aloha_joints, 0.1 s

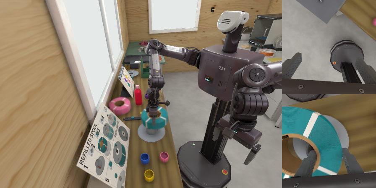R joints 112 28 -125 99 -62 16 17, 496 -133 997, 0 2 -100, 61 79 2, 53. L joints -24 139 30 102 -74 41 132, 471 320 1193, 0 0 -100, 0 -100 0, 110. Torso joints 803. Base. Camera 899 453 1675, -40 -73 -55, -85 52 -7
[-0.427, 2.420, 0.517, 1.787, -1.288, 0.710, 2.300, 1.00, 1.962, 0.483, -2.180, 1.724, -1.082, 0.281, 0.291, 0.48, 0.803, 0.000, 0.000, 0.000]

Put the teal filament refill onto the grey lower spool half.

[-0.428, 2.419, 0.516, 1.788, -1.288, 0.709, 2.299, 1.00, 1.966, 0.465, -2.180, 1.709, -1.103, 0.301, 0.292, 0.36, 0.804, 0.000, 0.000, 0.000]
